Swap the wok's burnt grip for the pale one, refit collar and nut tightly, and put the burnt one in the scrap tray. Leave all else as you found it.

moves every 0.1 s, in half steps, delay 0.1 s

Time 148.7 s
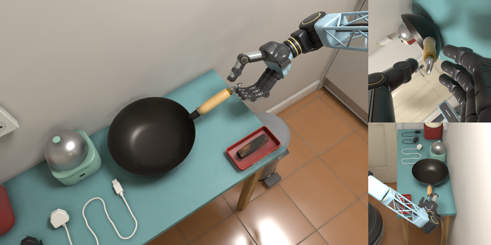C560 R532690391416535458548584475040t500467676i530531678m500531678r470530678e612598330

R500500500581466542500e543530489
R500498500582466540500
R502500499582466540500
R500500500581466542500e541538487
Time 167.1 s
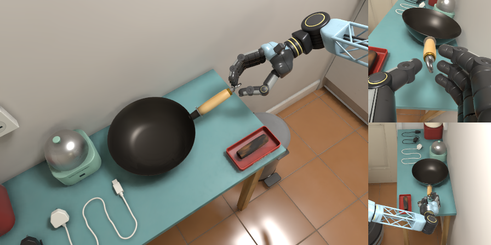C560 R532690391417535457446465576023t500475676i530522678m500522678r470522678e636626322

R502500501541484522500t500500501i500501500m500499500
Rt500506498i500497499m500496499r500496499
Rt500501500i500499500m500499500r500499500
Rt500504499i500498500m500499500r500499500
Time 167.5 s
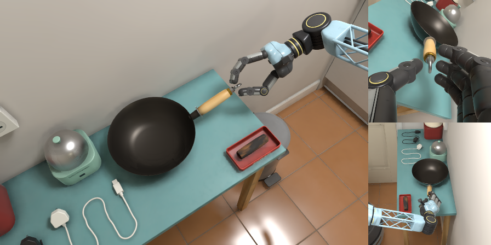C560 R533690391416534458446446564020t500477676i530522678m500521678r470520678e638630321

Rt500499501i500501501
R499500498500500500500t500503500i500497500m500497500r500497500
Rt500504500i500495500m500495500r500496500
R500500500499500498500r500496500
R500500500497502497500t500502500i500498500m500499500r500499500
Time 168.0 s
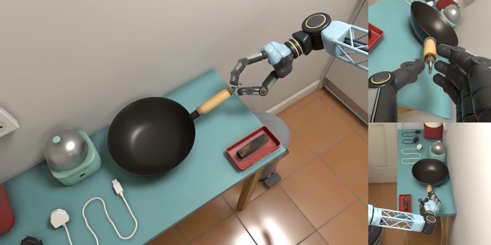C560 R532690391416535458445447565012t500481675i530518678m500517678r470517678e638630321

R500500500495502496500t500508498i500496499m500496499r500496499
R500500500489504495500t500500501i500499500m500499500r500500501
R500500500480508490500t500502500i500496500m500496500r500497500
R499500498463516483500t500503501i500496500m500496500r500496500
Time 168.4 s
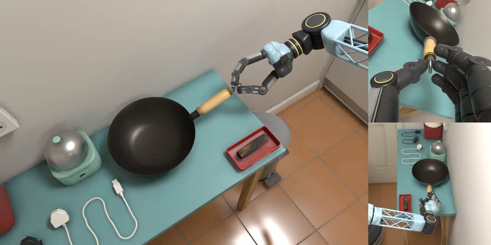C560 R532690391416535458445452569007t500484675i530515678m500515678r470515678e637629321

R499498498440526470500i500495500m500496500r500495500
R499498498420532460500t500504500i500495500m500496500r500495500e479450508
R501498498415534457500t500505500i500495500m500501500r500496500
R501498498415534457500t500501500i500498500m500499500r500498500
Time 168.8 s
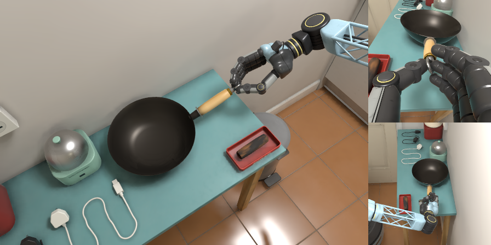C560 R532690391416534458456502590002t500487676i530510678m500512678r470510678e635622323

R498496499417534457500t500510496i500496498m500494498r500496498
R498498499417534457500t500519490i500492496m500487495r500491496
R498498499416536459500t500525486i500489494m500484493r500488494
R498496499416536459500e466460511
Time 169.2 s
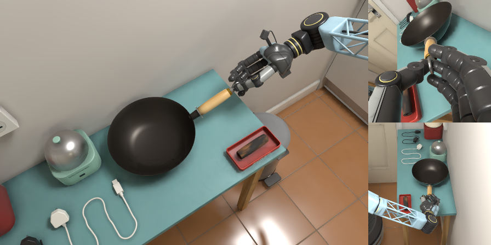C560 R532690390416534458493570571000t500493674i530502675m500512678r470502675e626608326

R498496501417534457500i500493498m500483493r500494498
R498498501415534457500t500519489i500497499m500481492
R498498501416534459500m500480492
R498500501417532461500i500499500r500498500e461480512
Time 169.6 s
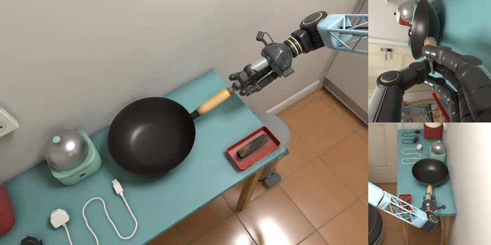C560 R532689391416535458527593524000t500495673i530496672m500513678r470497673e619602328

R497502503423530463500
R497502503440524470500t500516491i500500501m500481493r500501500
R498500501458518479500t500515492i500501501
R500500500472512488500t500516491r500501500
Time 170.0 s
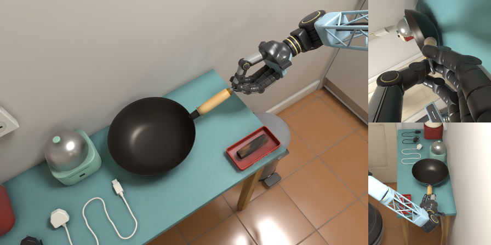C560 R532689391417536458549583473000t500494674i530496673m500513678r470496672e611597330

R498500499481508494500t500521488i500499499m500482493r500499500
R498500499488504497500
hold
R498500499
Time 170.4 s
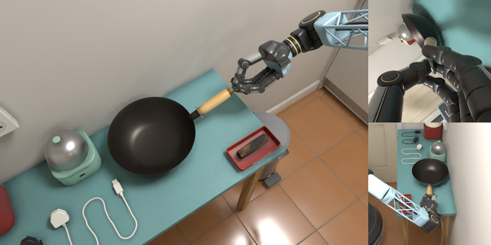C560 R532689391417536458552576462000t500495673i530496672m500514678r470496672e609596330

hold
R500502500496502501500
R498500499485506496500
R498500499472512488500
R498500501467514486500
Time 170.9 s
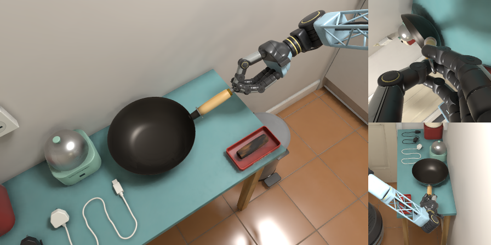C560 R532689391417535457553572456000t500496673i530495672m500514679r470495672e608595331

R498502501467516486500
R499504502467516484500
R498502499465516484500
R498500499465514486500
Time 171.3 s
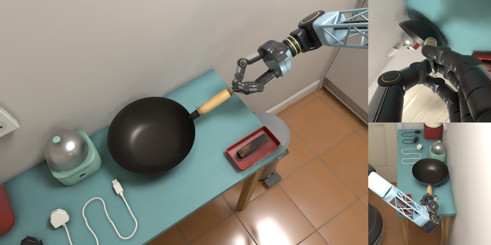C560 R532690392417535458555556438000t500496673i530495672m500515679r470495672e605594331

R498502501468514487500
R500500500479510492500
R500500500
hold
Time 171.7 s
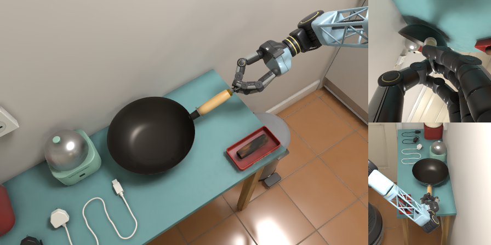C560 R532690392417535457554537424000t500496673i530495672m500516679r470495672e602593332

hold
R498500499490506497500
R498500499481508493500
R500500500478510489500
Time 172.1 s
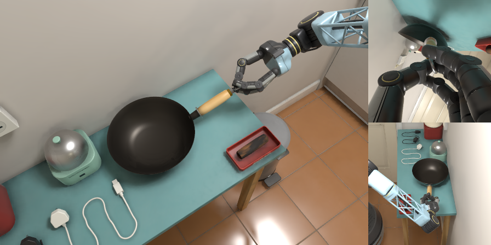C560 R532690392417535457554533422000t500496673i530495672m500516679r470495672e601593332

R500500500478510489500
R500500500485508494500
hold
hold
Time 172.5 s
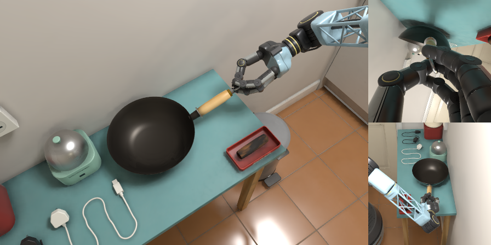C560 R532690392417535457552522418000t500496673i530495672m500516679r470495672e600593332

hold
R500500500529490517500t500510495m500489497
R500500500556478531500t500499500m500499500e535514494
R500500500545484524500t500499500i500501500m500501500r500501500
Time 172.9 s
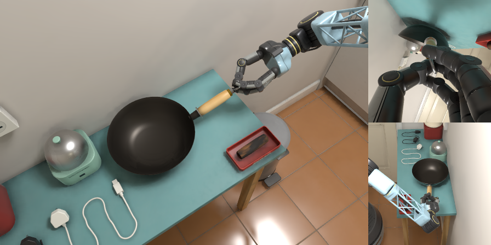C560 R532690392417535457554537425000t500496673i530495672m500516679r470495672e601593332

Rt500499500
R498500499501500502500t500499500i500502500m500502500r500502500
Ri500502500m500502500r500502500
Rt500494500i500506501m500505500r500506501
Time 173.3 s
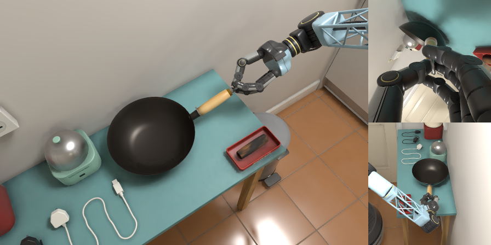C560 R531690392416534458555551434000t500494674i530497672m500517679r470496672e605594332

Rt500487501i500515504m500507500r500515504
Rt500480501i500520505m500509499r500520504
Rt500478501i500521504m500510499r500521504
Rt500487501i500516503r500516502
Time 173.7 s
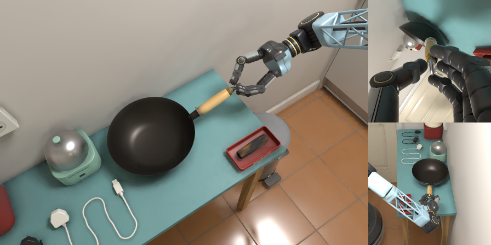C560 R531690392416534458554551433024t500478675i530515676m500526678r470515676e605595332

Rt500494501m500504500r500510502
Ri500505501m500501500
R504498501t500498500i500505500m500501500r500505500
R520492510t500495500i500508500m500504500r500508500
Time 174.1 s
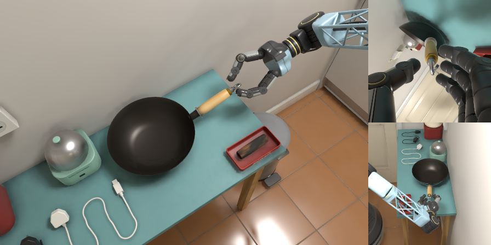C560 R532690392416534458554551433035t500471676i530525678m500530678r470525678e605595332

R538482519t500498500i500503500m500501500r500503500
R549472525t500496500i500505500m500504500r500505500
R553462526t500494500i500506500m500506500r500506500
R554452528t500491500i500509500m500509500r500509500
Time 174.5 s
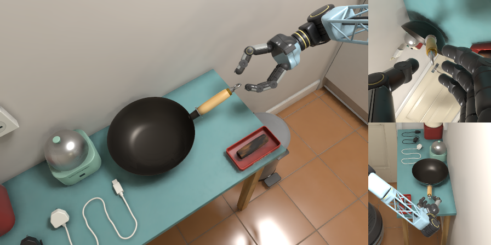C560 R541685397416534458554551433043t500467676i530531678m500534678r470531678e607595331

R556446529t500489500i500511500m500511500r500511500
R547452524t500488500i500512500m500511500r500512500
R535466516t500487500i500512500m500512500r500512500
R517482507t500487500i500512500m500512500r500512500
